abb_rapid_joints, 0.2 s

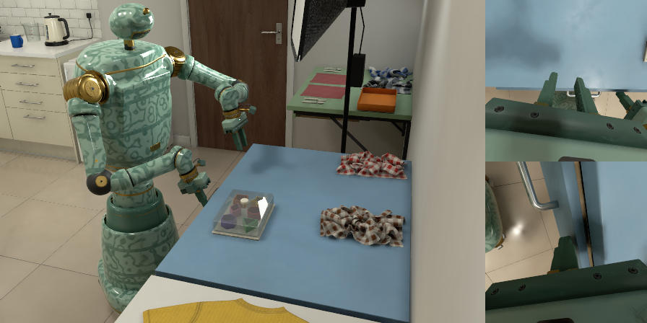R joints 28 21 -57 108 45 -97 -14, 420 -52 736, 35 18 -92, 90 20 38, 0. L joints 64 37 -64 120 98 -130 117, 460 160 905, 26 5 -96, 2 -100 -5, 30. Torso joints 301. Base. Camera 1338 -1298 1638, -47 77 -43, 86 51 -2
T_ROB_R: MoveAbsJ [28.3,20.9,-56.6,107.5,45.0,-96.6,-14.5], vmax, fine, tool0;
T_ROB_R: g_MoveTo 0.0;
T_ROB_L: MoveAbsJ [63.8,37.3,-64.1,119.9,98.5,-130.1,116.7], vmax, fine, tool0;
T_ROB_L: g_MoveTo 30.2;
Set_torso [301.4];
Set_base [0.0,0.0,0.0];

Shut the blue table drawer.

T_ROB_R: MoveAbsJ [29.5,20.1,-56.5,107.0,43.2,-95.7,-15.0], vmax, fine, tool0;
T_ROB_L: MoveAbsJ [63.6,37.4,-64.0,119.8,98.3,-129.9,116.4], vmax, fine, tool0;
